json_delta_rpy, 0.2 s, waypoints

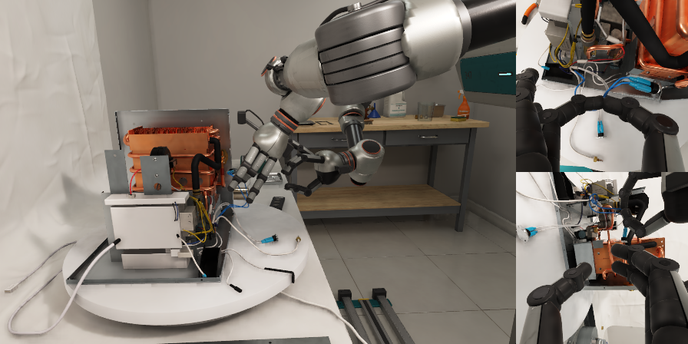R 537 -52 232, 89 43 -16, 18 -1 98, 24, tips 0 -22 145, 23 20 146, 0 20 146, -23 103 129. L 641 57 260, 62 9 -78, 24 -97 8, 0, tips 0 9 130, 23 -81 144, 0 -4 133, -23 -85 143. Base. Camera 475 794 475, 16 -95 -26, -99 -16 -3

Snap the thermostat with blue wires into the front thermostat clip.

{"right": {"position": {"x": 31.1, "y": 0.1, "z": 9.8}, "rotation": {"roll": 5.7, "pitch": 1.3, "yaw": 4.1}, "thumb": {"thumb_x": 0.0, "thumb_y": 0.1, "thumb_z": 0.1}, "index": {"index_x": 0.0, "index_y": 0.5, "index_z": 0.2}, "middle": {"middle_x": 0.0, "middle_y": 0.3, "middle_z": 0.1}, "ring": {"ring_x": 0.0, "ring_y": -0.1, "ring_z": 0.1}}, "left": {"position": {"x": 0.3, "y": -0.4, "z": -0.3}, "thumb": {"thumb_x": 0.0, "thumb_y": -5.6, "thumb_z": -4.2}, "index": {"index_x": 0.0, "index_y": -0.4, "index_z": -0.8}, "middle": {"middle_x": 0.0, "middle_y": 9.6, "middle_z": -6.3}, "ring": {"ring_x": 0.0, "ring_y": -4.8, "ring_z": -3.7}}, "base": {"forward": 0.0, "left": -0.1, "turn_left": 0.0}}
